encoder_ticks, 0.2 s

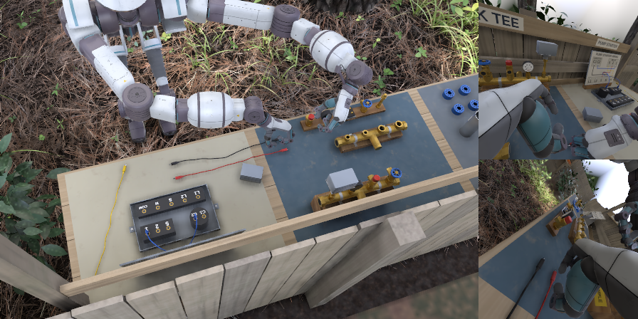R joints 124 -16 -92 61 70 -46 -15, 764 496 37, 46 0 -89, 0 100 0, 12, tips 24 35 133, 26 81 135, 9 55 93. L joints 111 71 -56 59 123 -79 -7, 779 625 200, -9 -66 -74, -99 14 0, 12, tips 24 -35 133, 26 -81 135, 9 -54 93. Torso joints 273. Base. Camera 1549 -33 1701, -41 18 -89, 29 96 6
3459,1861,1006,2739,2846,1522,1882,12,24,35,133,26,81,135,9,55,93,3314,2858,1412,2719,3453,1145,1965,12,24,-35,133,26,-81,135,9,-54,93,273,0,0,2048

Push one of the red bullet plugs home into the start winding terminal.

3445,1860,1000,2739,2834,1529,1888,13,24,35,133,26,81,135,9,55,92,3314,2859,1412,2719,3453,1145,1965,13,24,-35,133,26,-81,135,9,-54,92,273,0,0,2048
